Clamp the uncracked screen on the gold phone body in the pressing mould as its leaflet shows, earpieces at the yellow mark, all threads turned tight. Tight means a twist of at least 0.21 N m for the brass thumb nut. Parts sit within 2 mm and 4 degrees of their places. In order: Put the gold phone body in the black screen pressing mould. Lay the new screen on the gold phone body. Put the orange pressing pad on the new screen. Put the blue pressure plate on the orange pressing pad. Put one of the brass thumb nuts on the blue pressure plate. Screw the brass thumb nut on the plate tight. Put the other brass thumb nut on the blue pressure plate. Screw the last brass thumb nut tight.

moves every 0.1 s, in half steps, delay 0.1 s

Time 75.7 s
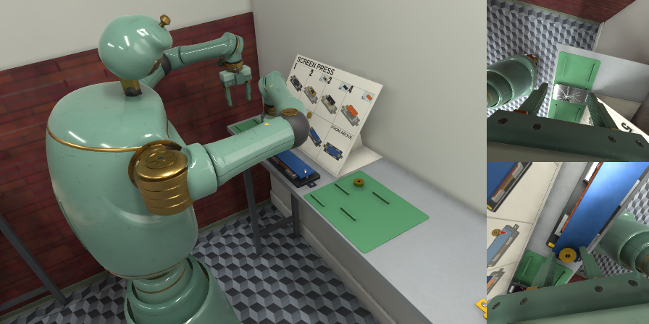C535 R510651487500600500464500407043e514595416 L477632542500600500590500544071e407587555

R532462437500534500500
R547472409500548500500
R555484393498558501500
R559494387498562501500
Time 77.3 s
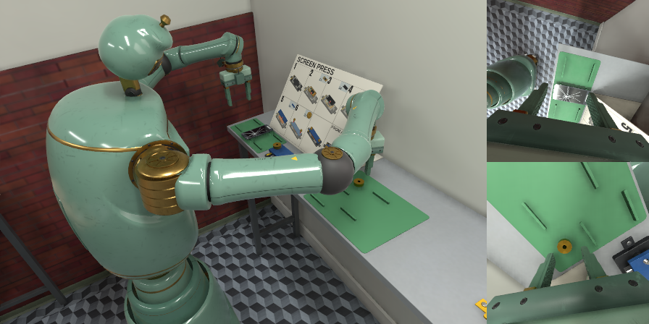C535 R565655438499600500400499497048e528598376 L478632542500600500590500544071e407587555

R498512501
hold
hold
hold
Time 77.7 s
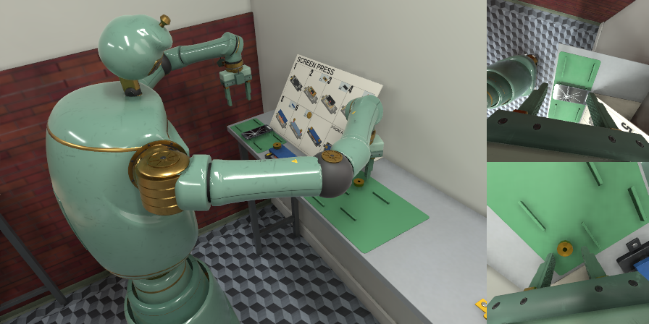C535 R565657438500600500400500497048e528600376 L477631542500600500590500544071e407587555

R502504495500504500500
R504510490500506500500
R504514490500506500500
R502512495
R501508497
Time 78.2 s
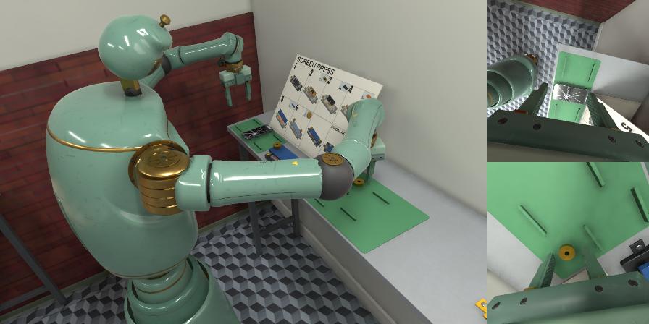C535 R566659436500600500400500500048e528601375 L477631542500600500590500544071e407587555

R500506500
hold
hold
hold
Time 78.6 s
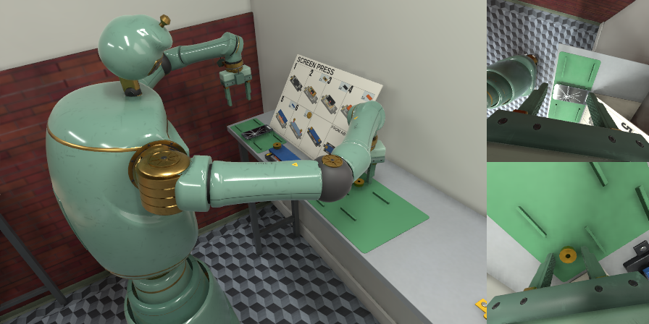C535 R566661436500600500400500500048e528602375 L477631542500600500590500544071e407587555

R497498499500500500470
hold
hold
hold
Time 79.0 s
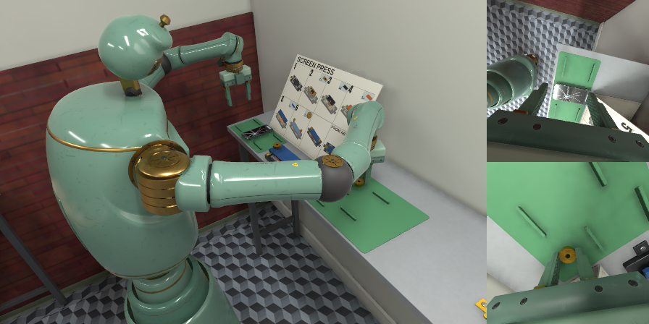C535 R566660436500600500400500500028e528602375 L477631542500600500590500544071e407587555

R500490500
R500476500
R493450499500494500500
R483422496500484500500
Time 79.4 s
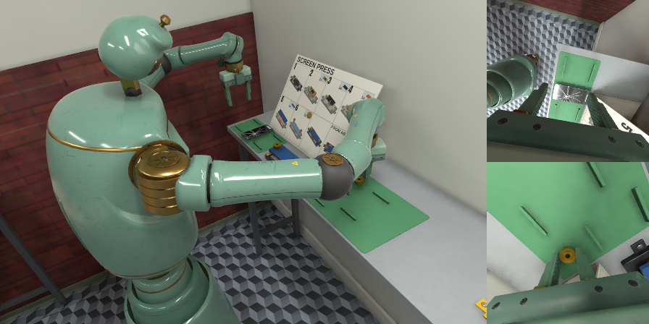C535 R566657436500600500400500500028e528601375 L477632542500600500590500544071e407587555

R465418493500460500500
R442442491500432500500
R432472492500412500500
R440492497500408500500
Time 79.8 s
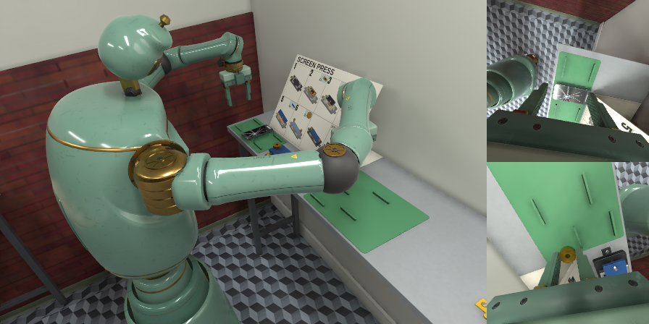C535 R557644435500600501406501465028e529592370 L477631542500600500590500544071e407587555

R451498503500406500500
R458500509500404500500
R463498511500406500500
R467498514500406500500
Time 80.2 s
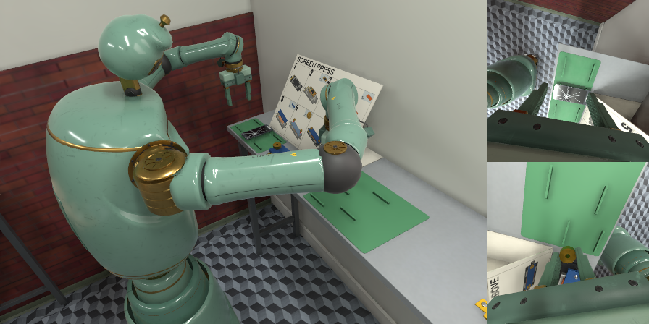C535 R547643436500600500450500413028e529589366 L477631542500600500590500544071e407587555

R469500515500406500500
R472498516500406500500
R474498515500406500500
R474498515502408499500
